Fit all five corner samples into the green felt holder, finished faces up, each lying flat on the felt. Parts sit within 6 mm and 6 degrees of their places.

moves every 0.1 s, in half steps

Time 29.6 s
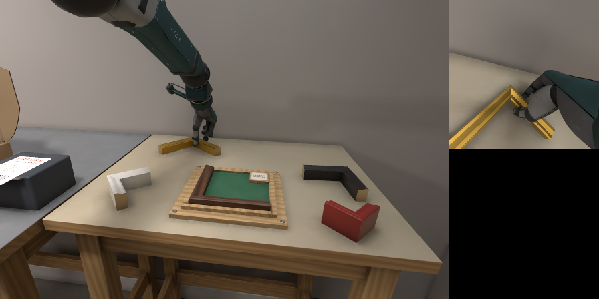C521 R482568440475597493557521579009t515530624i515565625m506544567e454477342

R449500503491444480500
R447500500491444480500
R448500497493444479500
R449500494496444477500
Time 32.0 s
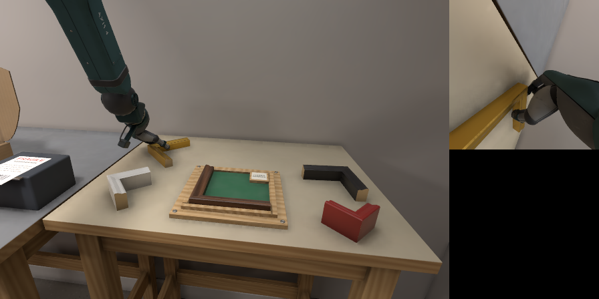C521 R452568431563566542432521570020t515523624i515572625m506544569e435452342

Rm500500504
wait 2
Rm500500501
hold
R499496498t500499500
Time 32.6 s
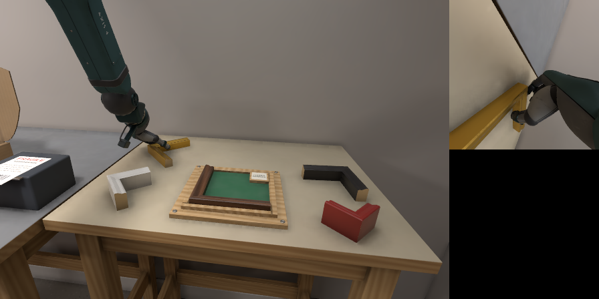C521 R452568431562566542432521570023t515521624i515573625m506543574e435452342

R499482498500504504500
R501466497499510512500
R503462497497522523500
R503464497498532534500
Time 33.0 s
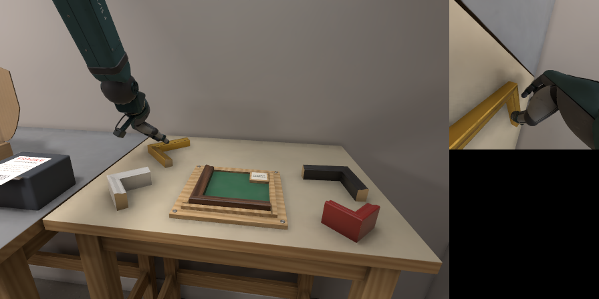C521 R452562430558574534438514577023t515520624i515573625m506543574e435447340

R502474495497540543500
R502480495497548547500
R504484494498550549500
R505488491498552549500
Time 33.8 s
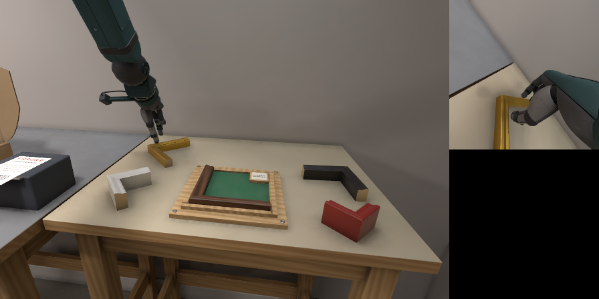C521 R452558426514599507500493600023t515520624i515573625m506543574e439441336

R506500489498556545500
R506500489498556545500
R505500487500556544500
R507500486500558544500
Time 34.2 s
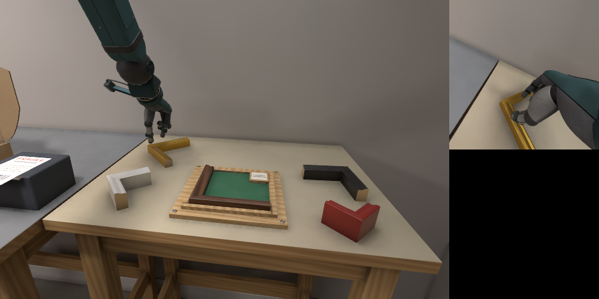C521 R452558423481598508545501589023t515520624i515573625m506543574e440440336

R507500486499558542500
R505502487498556540500
R503502488499550536500
R504502489500542529500
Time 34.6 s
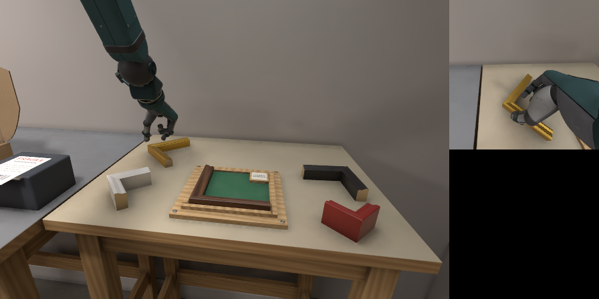C521 R452558421460590520573518566023t515520624i515573625m506543574e442439335

R503500492501530522500
R501500493499522513500
R501500497499512507500
hold
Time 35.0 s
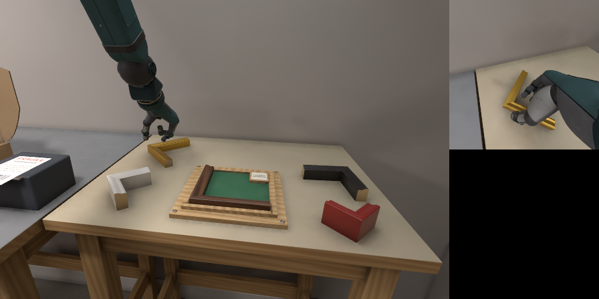C521 R452558421455586526579525556023t515520624i515573625m506543574e442438334

R500500500500500500500
hold
R500502500
R500508500
R500516500
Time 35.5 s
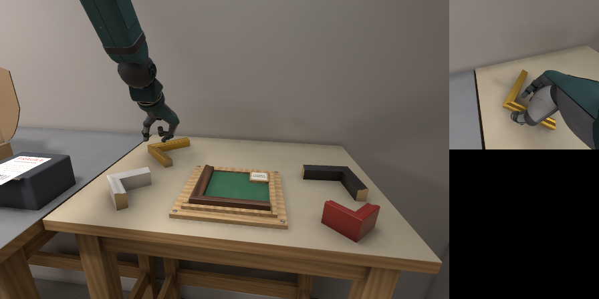C521 R452559420455586526579525556023t515520624i515573625m506543574e442439335

R500522500
R500526500
R499526498
R499524498t500505500i500496500
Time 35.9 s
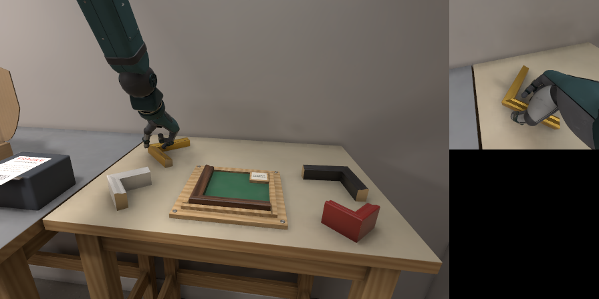C521 R451564420455586525579525556023t515520624i515573625m506543574e442442336

R500518500
R500514500t500505500
R502508499t500504500i500496500
Rt500504500
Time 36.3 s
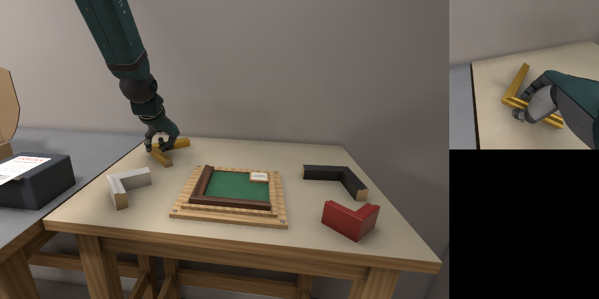C521 R452567420455586526579525556014t516527624i515568625m506543574e443445337

Rt500504500i500496500
Rt500504500i500496500
Rt500504500i500496500
Rt500499500i500498500
R500500500500498500500t500503499i501497499m500500499
R500500500496492495500t500505499m500500497
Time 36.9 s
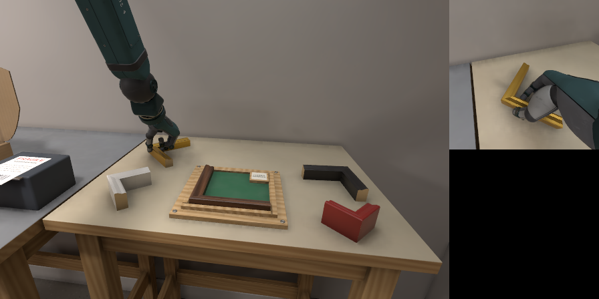C521 R452567420455586525579525556010t516529625i516565625m506544574e443445337

R501498497490484492500t500506499i500496499
R502498495485476487500m500500497
R503498492482468484500m500500497
R502498490481462482500m500500497
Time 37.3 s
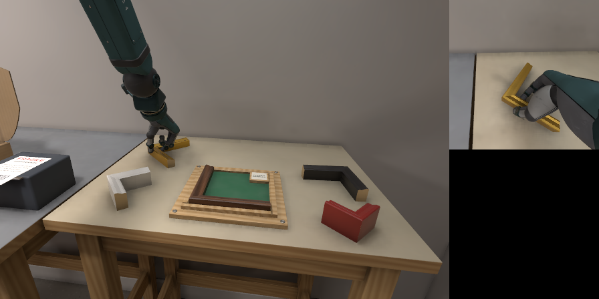C521 R452567419459590513573524564009t516530625i515565625m506544570e443445337

R503498488484460483500
R503498488486460482500
R506498489488460483500
R507500490490458483500
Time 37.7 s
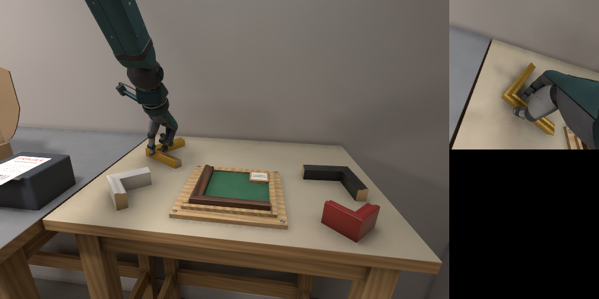C521 R454566415472595490553524581009t516530625i515565625m507544568e443445337

R508500488490458483500
R508500488493458484500
R510500489494458483500
R510500489494458483500
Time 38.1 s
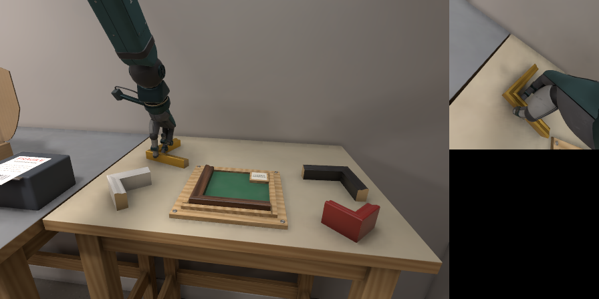C521 R456567413489597478529524593009t516530625i515565625m507544568e443444337

R510500489496458482500
R510500489498458481500
R513500490498458481500
R513500490498458481500
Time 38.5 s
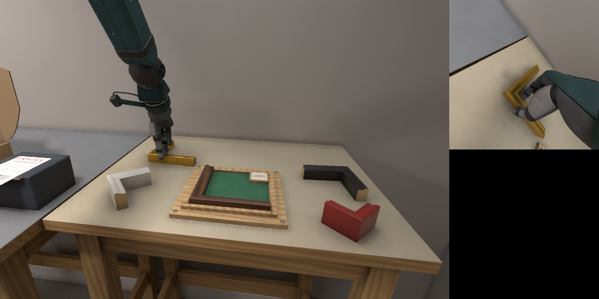C521 R459567410509597476503524597009t516530625i515565625m507544568e444443337

R514500492500458480500
R514500492502460479500
R514500492504460480500
R513502494506464480500
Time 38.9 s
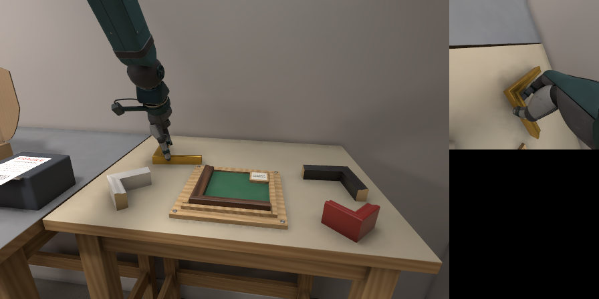C521 R463567409529594483478524594009t516530625i515565625m507544568e444442336

R511502495507468481500
R509500496506474484500
R507500497503480488500
hold
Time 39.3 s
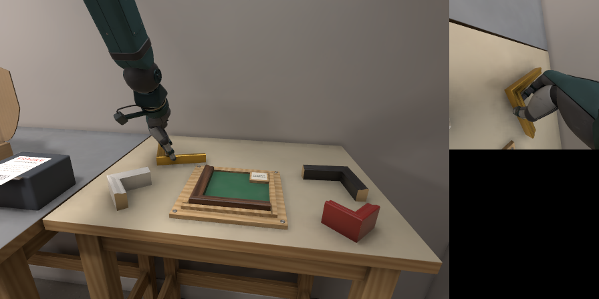C521 R465566408543590493463524590009t516530625i515565625m507544568e444441335

hold
R502502499500500500500
hold
hold
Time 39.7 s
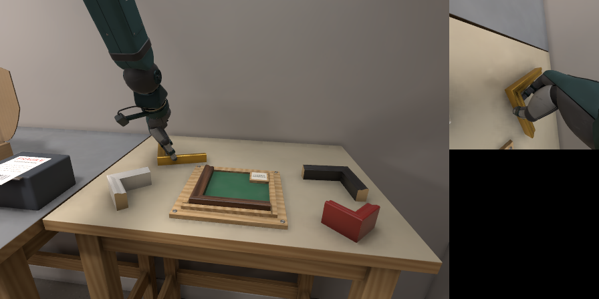C521 R465567408544590494462524589009t516530625i515565625m507544568e444441335

R499500498t499506498i501494499
R501498497t499511497i502489497m500500499
R505488496t500515495i503485495m500500497
R514476492500504500500
R529462481500508500500t500515495m500500497
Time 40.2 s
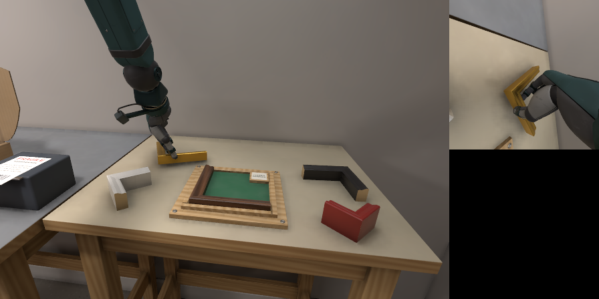C521 R466564407543590494463524590007t515531624i516564625m507544566e444439334

R543454468503510501500i501485496m500501498
R559454450503516501500t502514496m500501498
R572460437501520502500
R579470427501522502500
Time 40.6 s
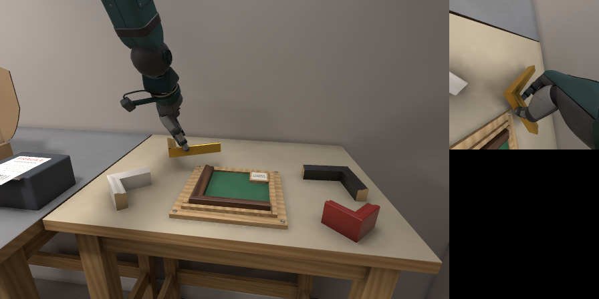C521 R477556398542590490472523593007t513532624i515564625m507545563e449430327

R581482422503524501500t504514496
R579492416503524501500
R575498414503524501500
R570504412503524501500
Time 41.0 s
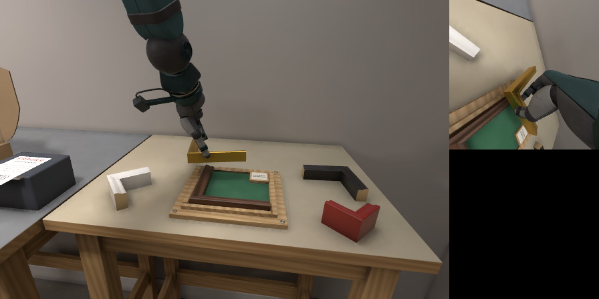C521 R490553383540591486487521597007t514532624i515564625m507545563e456424319

R564510412503524501500
R551516422500520500500
R540520438500516500500
R529520456500512500500
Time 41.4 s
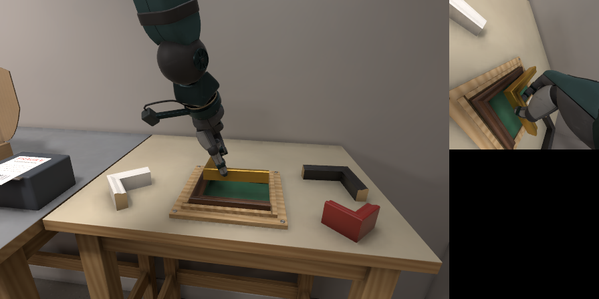C521 R502556365536591481503519598007t514532624i515564625m507545563e462423314

R518516472500508500500
R509510485
hold
hold
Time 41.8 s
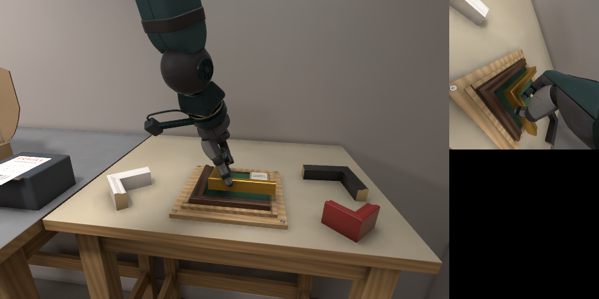C521 R504559361535591480506519598007t514532624i515564625m507545563e465424313

hold
hold
R492502493504496494500
R484504488506492489500
R481506487505492491500
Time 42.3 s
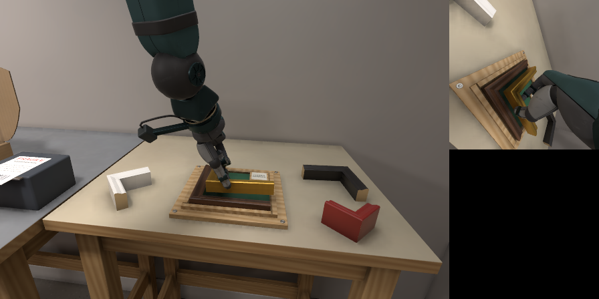C521 R502559359540590484503516599007t514532624i515564625m507545563e464424313

R485506491
R493512494t504514496
R497516499
R501516502498500501500
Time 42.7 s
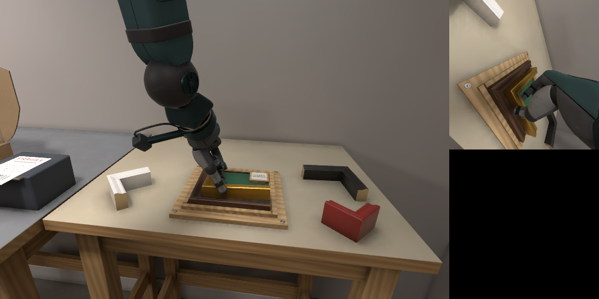C521 R501562359541590484503516599008t516532624i515564625m507545563e464425314

R501514502497500503500
R500508500
hold
R500500500500500500500
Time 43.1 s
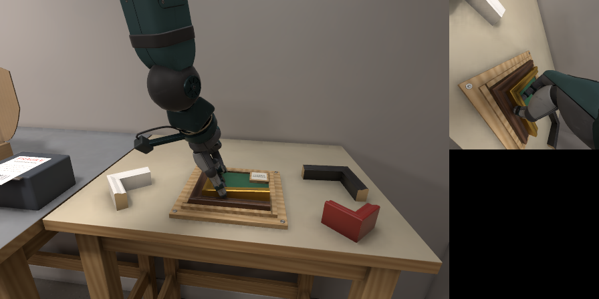C521 R501563359540590483503517598008t516532624i515564625m507545563e465426315

R500500500
Rt502511497i502489496
Rt501504499i501496499
Rt500499500i500501500
Rt500497500i500503500
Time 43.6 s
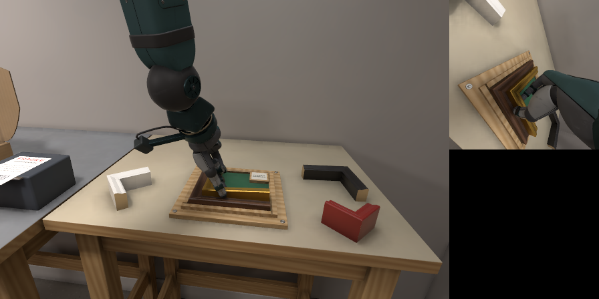C521 R501563359540590483503517598010t516530624i515566626m507545563e465426315

Rt500495500i500505500
Rt500492500i500506500m500499505
Ri500504500m500498507
Rt500494500i500501500m500499507
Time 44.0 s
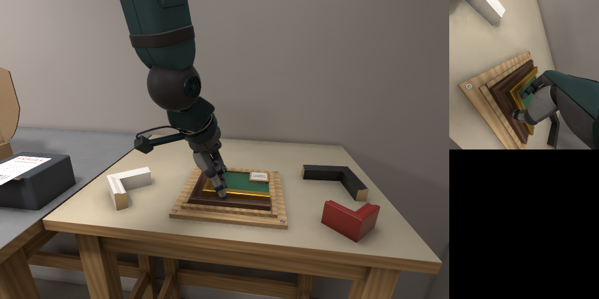C521 R501563359540590483503517598019t515524624i515571625m507543567e465426315

Rt500497500m500500506
Rt499500500
Rt500501500
Rt500502500m500501502
hold
R503498501t500497500i500503500
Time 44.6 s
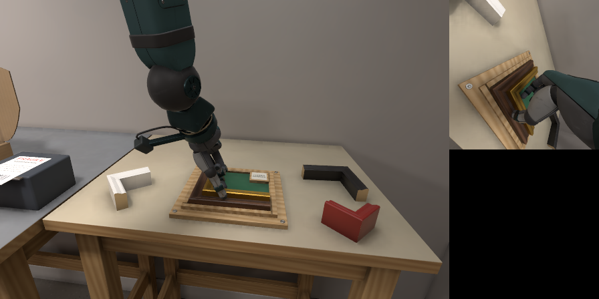C521 R501563359540590483503517598020t515523624i515571625m507544574e465426315

R511488504505508502500t500497500
R522478510511518504500
R540472517517528508500
R556472523522538510500
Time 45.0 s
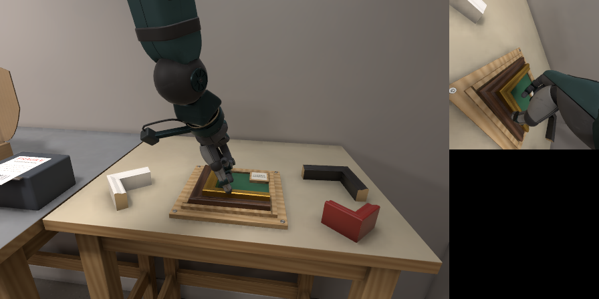C521 R505560361535592485514511598024t515520624i515574625m507544574e466425313

R570474528528546514500
R578478528533552516500
R584484526536552517500
R587488522538552516500
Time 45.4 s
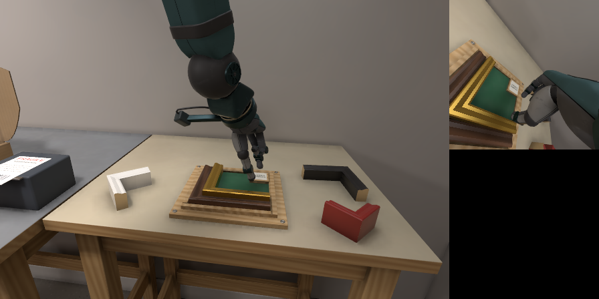C521 R520555367521598496547493588024t515520624i515574625m507544574e471427311

R590492521540552515500
R591496518540550517500
R592500516542548516500
R594502515544548515500
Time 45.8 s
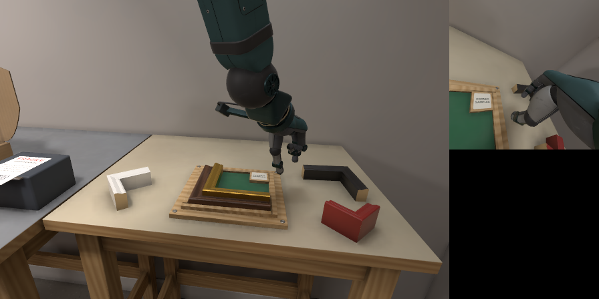C521 R538554372512597519576479561024t515520624i515574625m507544574e479434310

R595504512546546514500
R595508508547544516500
R598512504549544515500
R597516502549542515500
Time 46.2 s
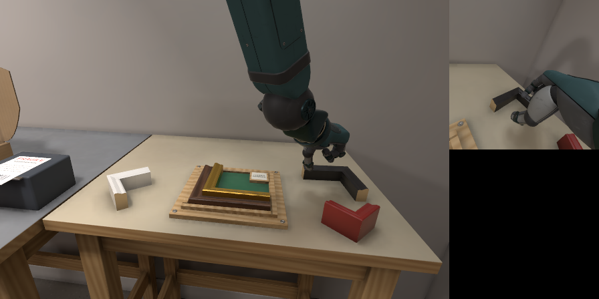C521 R558555375512588546594474525024t515520624i515574625m507544574e487445310

R588520500545534513500
R572522499537528510500
R553520496528520505500
R538518496520514504500
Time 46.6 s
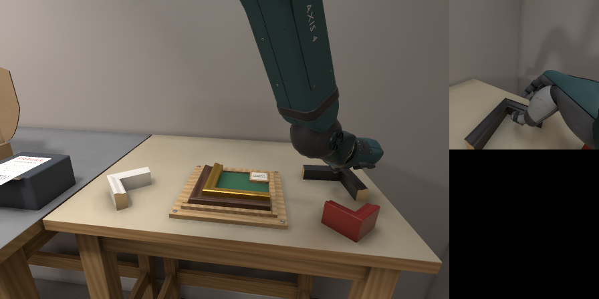C521 R573559376517574565598479498024t515520624i515574625m507544574e493458309

R520512495
R507506497504502500500
hold
hold
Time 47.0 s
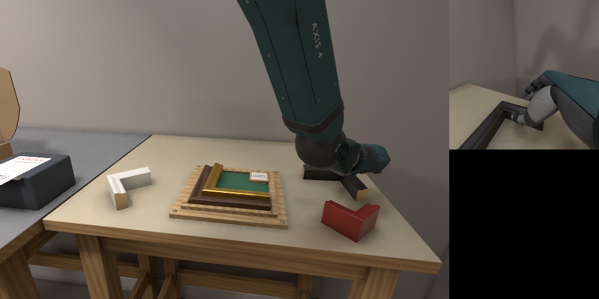C521 R576560375519570569598480494024t515520624i515574625m507544574e494461309

R499510498
R499518498
R500524500
R500524500500500500500t500505500i500495500
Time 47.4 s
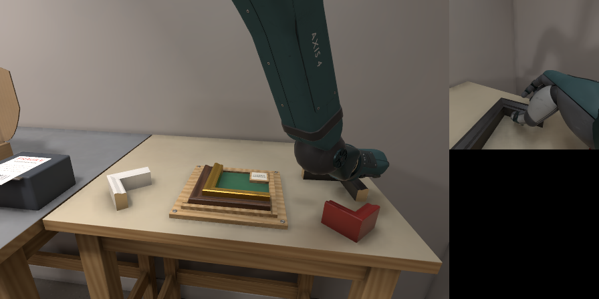C521 R576563375519570568598480494024t515520624i515574625m507544574e495463309

R500520500
R500516500t500505500i500495500
Rt500504500i500495500
Rt500504500i500495500
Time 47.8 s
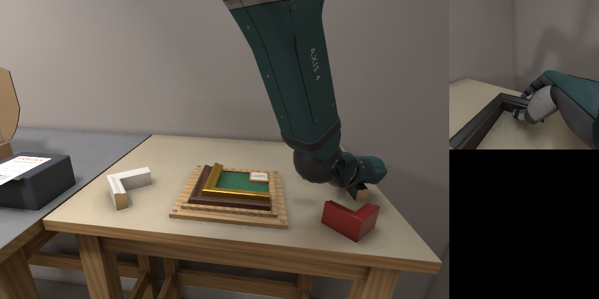C521 R576566375519570568598480494016t515525624i515569626m507544574e495466309

Ri500495500
Rt500504500i500494500
Rt500504500i500494500
Rt500501500i500499499
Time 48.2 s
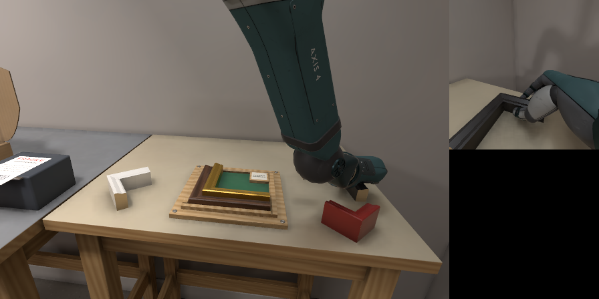C521 R576566375519570568598480494010t515529624i515564626m507544574e495466309

R500502500498500501500t500503499i501495498m500500499
R500500504489494500500m500500497
R502498510478488499500i501494499
R503496516466482498500m500500497
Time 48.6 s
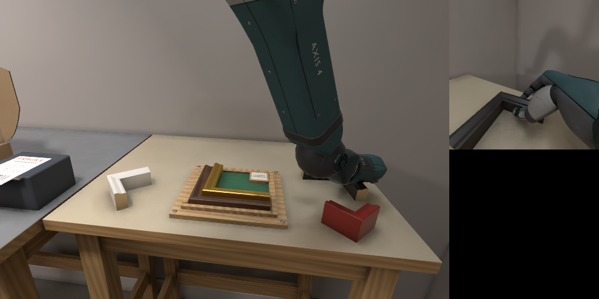C521 R576567376517576563598479499010t516529624i515563625m507544572e495465309

R502494519459476496500m500500497
R499494522456470494500t499504499i500496499
R497496523456466489500
R495496524457464487500
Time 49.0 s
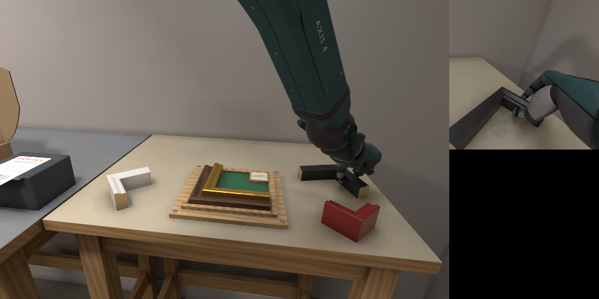C521 R576566379510591540595479525010t516528624i515562626m507544569e494464311

R494498525460462485500
R491498524463462481500
R488498523466462478500
R486498522468460477500
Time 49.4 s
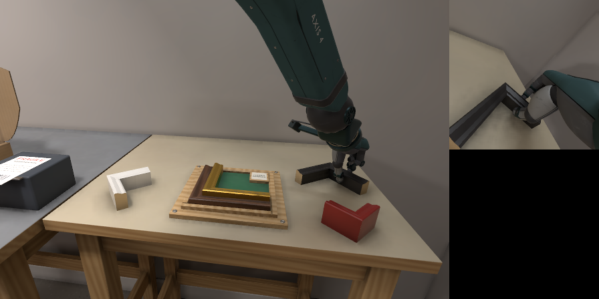C521 R575566383514598517581479555010t515528624i515562626m507544569e492465313

R483500521471460474500
R480500518473460470500
R479500516474462468500
R478502514478462466500
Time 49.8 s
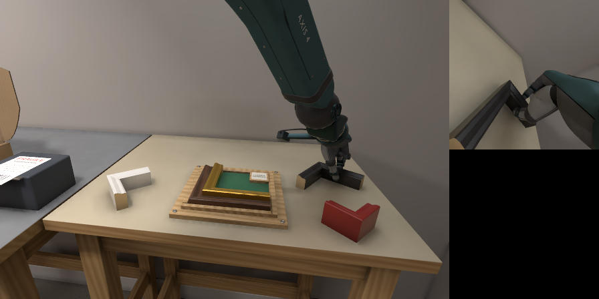C521 R572566386528596504560479577010t515528624i515562626m507544569e490465316

R479502512479464463500
R479504507484468464500
R478504505486472465500
R484504503491478471500
